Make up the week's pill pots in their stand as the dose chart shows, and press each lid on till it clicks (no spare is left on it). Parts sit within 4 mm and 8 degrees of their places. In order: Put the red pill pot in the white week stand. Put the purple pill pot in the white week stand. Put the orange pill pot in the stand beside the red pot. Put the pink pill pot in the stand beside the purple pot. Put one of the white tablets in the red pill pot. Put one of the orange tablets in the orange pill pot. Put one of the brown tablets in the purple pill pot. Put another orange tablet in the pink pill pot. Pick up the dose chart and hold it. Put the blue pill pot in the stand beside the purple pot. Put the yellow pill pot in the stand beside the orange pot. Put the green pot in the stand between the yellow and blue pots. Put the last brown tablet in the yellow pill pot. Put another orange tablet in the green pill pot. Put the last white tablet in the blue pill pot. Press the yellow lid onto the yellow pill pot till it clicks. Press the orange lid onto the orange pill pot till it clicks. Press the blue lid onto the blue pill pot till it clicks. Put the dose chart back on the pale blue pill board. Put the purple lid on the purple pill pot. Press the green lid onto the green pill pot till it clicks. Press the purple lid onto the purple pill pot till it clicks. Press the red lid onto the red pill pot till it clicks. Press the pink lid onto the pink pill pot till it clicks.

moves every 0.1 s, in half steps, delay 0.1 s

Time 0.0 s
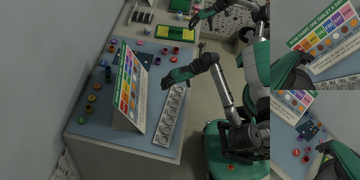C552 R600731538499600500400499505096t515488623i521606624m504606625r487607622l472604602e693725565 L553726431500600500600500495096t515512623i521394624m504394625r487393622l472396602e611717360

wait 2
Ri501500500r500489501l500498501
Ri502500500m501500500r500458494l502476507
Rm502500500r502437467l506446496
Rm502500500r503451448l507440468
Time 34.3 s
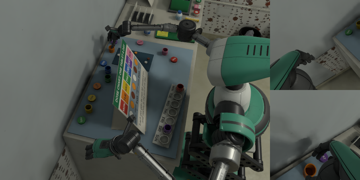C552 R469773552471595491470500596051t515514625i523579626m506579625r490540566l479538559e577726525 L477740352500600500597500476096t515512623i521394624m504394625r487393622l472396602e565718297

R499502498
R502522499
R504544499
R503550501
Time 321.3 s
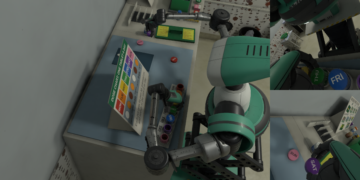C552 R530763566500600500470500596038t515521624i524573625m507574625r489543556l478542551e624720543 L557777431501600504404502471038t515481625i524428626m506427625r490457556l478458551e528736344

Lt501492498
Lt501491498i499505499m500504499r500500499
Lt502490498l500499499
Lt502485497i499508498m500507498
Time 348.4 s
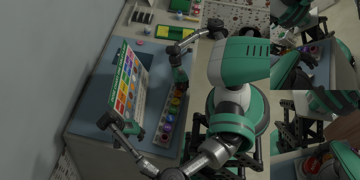C552 R571779471499600500546500411036t515521624i524572625m506571624r490543556l478542551e621735542 L504763379501600500404500471050t515486624i524421625m506421625r490460566l478461559e538728320

R501504502
R501496502t502525494i498489498m499489497
R500494500t501508498i499496499m500496499
R500494500t500499500i500500499m500500499
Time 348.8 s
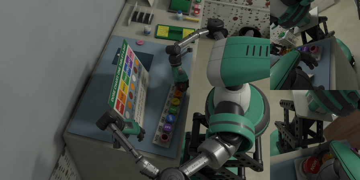C552 R571779471500600500546500411036t515521624i524572625m506572625r490543556l478542551e621735543 L504763379501600500404500471050t515486624i524421625m506421625r490460566l478461559e538728320

Rt500499500i500501500m501501500
Rt500499500i500502500m500502500
Rt500499500i500502500m500502500
Rt500495500i500505500m500505500r500499501l500499501
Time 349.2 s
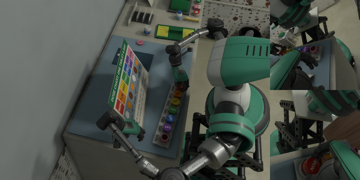C552 R571778471500600500546500411041t515518624i524575625m506574625r490543556l478542551e621735543 L504763379501600500404500471050t515486624i524421625m506421625r490460566l478461559e538728320

Ri500505500m500505500r500500503
Rt500497500i499503501r500498506l500499504
Rr500499503l501499503
Rr500497504l501499506
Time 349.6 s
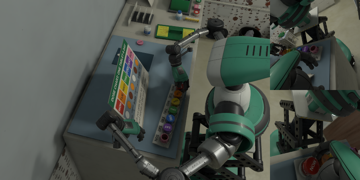C552 R571778471500600500546500411051t515514624i524579625m506579625r490542560l478540553e621735542 L504763379501600500404500471050t515486624i524421625m506421625r490460566l478461559e538728320

R500496500t500498500i500502500m500503501r500498504
R501474502l500499504
R497454510500504500500l500500502
R480458537502514499500i500501500r500501501
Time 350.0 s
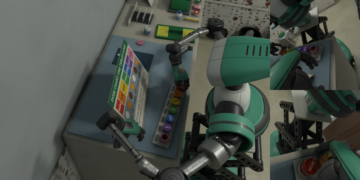C552 R571776471500600500546500411054t515513624i524581626m506581626r490539564l479539558e621735543 L504763379501600500404500471050t515486624i524421625m506421625r490460566l478461559e538728320

R460474570502524499500r500501501
R450488591500532500500
R448498596500536500500r500500501
R451502592500538500500
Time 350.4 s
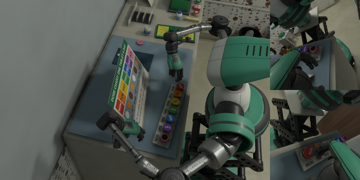C552 R562769486500600500528500404055t515512624i524582626m506582626r490540566l478539559e626730543 L504763379501600500404500471050t515486624i524421625m506421625r490460566l478461559e538728320

R453504587502538499500
R455504582502540499500
R456502578503540501500
R457502575503540501500
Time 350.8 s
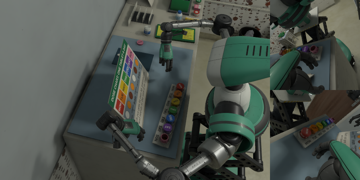C552 R554770502500600500504500400055t515512624i524582626m506582626r490540566l478539559e629728543 L504763379501600500404500471050t515486624i524421625m506421625r490460566l478461559e538728320

R458502573501540502500
R460502572500540500500
R460500572502540499500
R460502572503540501500
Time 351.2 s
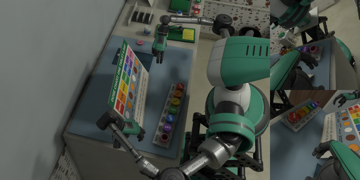C552 R544770520501600499471500404055t515512624i524582626m506582626r490540566l478539559e630728543 L504763379501600500404500471050t515486624i524421625m506421625r490460566l478461559e538728320

R460502572503538501500
R460502572503538501500
R458500573500540500500e481502501
R456500578501540502500
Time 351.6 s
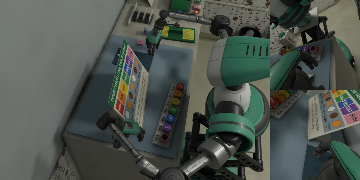C552 R535771536500600500445500417055t515512624i524582626m506582626r490540566l478539559e627730543 L504763379501600500404500471050t515486624i524421625m506421625r490460566l478461559e538728320

R455502580503540501500
R452504585503540501500
R449504589503538501500
R449508589502534499500
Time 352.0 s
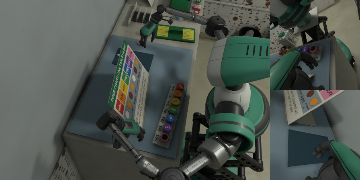C552 R527771551500600500425500433055t515512624i524582626m506582626r490540566l478539559e621731543 L504763379501600500404500471050t515486624i524421625m506421625r490460566l478461559e538728320

R453512581502530499500
R460518566503522501500
R471524549503516501500
R484518525
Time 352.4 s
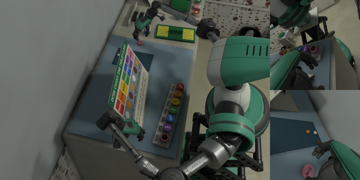C552 R517775569501600499412500452055t515512624i524582626m506582626r490540566l478539559e608734541 L504763379501600500404500471050t515486624i524421625m506421625r490460566l478461559e538728320

hold
R500498500503500501500
hold
hold
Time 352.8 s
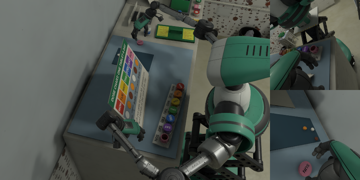C552 R516776572500600500411500454055t515512624i524582626m506582626r490540566l478539559e604735540 L504763379501600500404500471050t515486624i524421625m506421625r490460566l478461559e538728320

R500516500
R498532501
R497538499
R499536498
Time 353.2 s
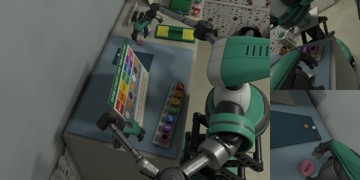C552 R516780572500600500411500454055t515512624i524582626m506582626r490540566l478539559e604736540 L504763379501600500404500471050t515486624i524421625m506421625r490460566l478461559e538728320

R502530499
R500524500t500503500i500497500m500497500
R500514500t500509500i500492500m500494500
R499508498t500505500i500495500
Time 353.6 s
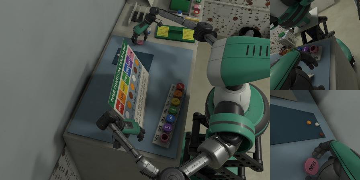C552 R515787572500600500411500454052t515514624i524580626m506580626r490540566l478539559e604738539 L504763379501600500404500471050t515486624i524421625m506421625r490460566l478461559e538728320

Rt500504500i500495500m500494500
Rt500503500i500496500m500495500
Rt500504500i500496500
Rt500501500i500499500
Rt501507499i500497499m500496499r500500498l500500499
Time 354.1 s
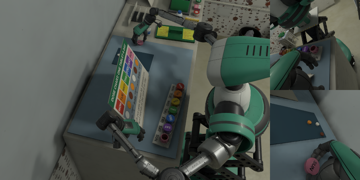C552 R515787571500600500411500454040t515519625i524573626m506573626r490540566l478539559e604739539 L504763379501600500404500471050t515486624i524421625m506421625r490460566l478461559e538728320

Rt501512498i499494499m500494498r500500497l501500497
Rt501514497i499493498m500493497r500500497
Rt501515497i499492499m500492498r500500497l501501497
Rr500500497
Rr500500497l500500498
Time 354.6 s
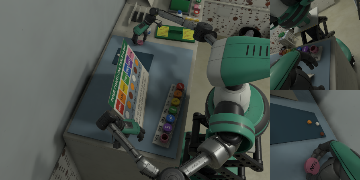C552 R515787571500600500411500454037t515520624i524572625m506572625r490540563l479540556e604739539 L504763379501600500404500471050t515486624i524421625m506421625r490460566l478461559e538728320

R500494500t501513498r500500497l500500498
R500476500t500512498i499493499m500494498l500500498
R502450499501498502500t500511498i499494499r500501497l500501498
R504422492501492502500t500510499i499495499m500495499l500501498e502470506
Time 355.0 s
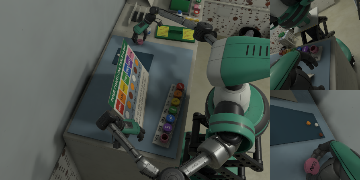C552 R515784572500600500411500454038t515520624i524572626m506572625r490540559l479540553e604738539 L504763379501600500404500471050t515486624i524421625m506421625r490460566l478461559e538728320

R503406480503484501500t501509499m500496499
R508410452503480501500t501508499i500496499r499501499l500501499
R513430425503478501500r499502499
R516456403503474501500t500507499i500497499m500497499r500502500
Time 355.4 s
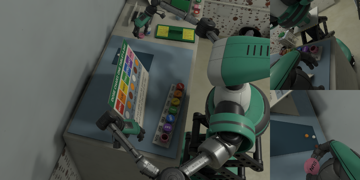C552 R516768567499600502416500446038t515519625i524572626m506572625r490541557l478542552e606733540 L504763379501600500404500471050t515486624i524421625m506421625r490460566l478461559e538728320

R518480391503472501500l500499501
R520496386501470502500r500500501
R520500384501468502500t501509498i499496499m500496499
R519500382501466502500t501510498i499495499m500495499l501500500e520494503
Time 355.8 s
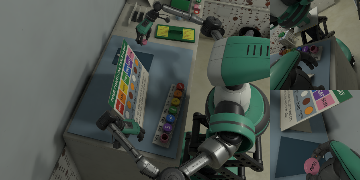C552 R520762542496600505430501428038t515519625i524572625m506572625r490542557l478541552e615732542 L504763379501600500404500471050t515486624i524421625m506421625r490460566l478461559e538728320

R519500382501464502500t501511498r500501499l501501499
R520500384499464504500t501513498i499494499m500494498
R520502384499462504500i499493499m500493498
R520500384499462504500
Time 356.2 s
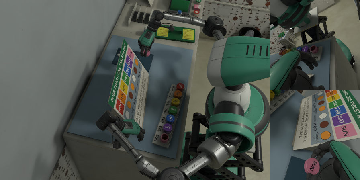C552 R524762518492600505451501413038t515520624i524572625m507572625r490543557l479542551e618731543 L504763379501600500404500471050t515486624i524421625m506421625r490460566l478461559e538728320

R520500384499460504500r500500499
R518500387499460504500
R519500389499460504500t501511498i499494499m500495499
R519500389499462504500i499495499e455512489
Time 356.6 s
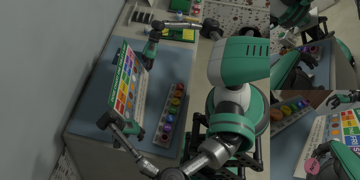C552 R528762494488599503477501403038t515520624i524572625m507572625r490543556l479542551e613734542 L504763379501600500404500471050t515486624i524421625m506421625r490460566l478461559e538728320

R519500389499462504500e450512486
R519498389500460506500t501510498e442514481
R518500387498460505500e435518475
R518500387498462505500
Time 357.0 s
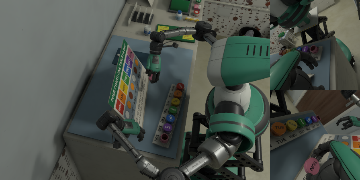C552 R531762470484599500506501400038t515520624i524572625m507572626r490543556l479542551e602737539 L504763379501600499404500471050t515486624i524421625m506421625r490460566l478461559e538728320

R519500389498462505500
R519498389498462505500t501512498i500494499
R519498389498464505500t501513498m499494498
R519498389498466505500e426508442
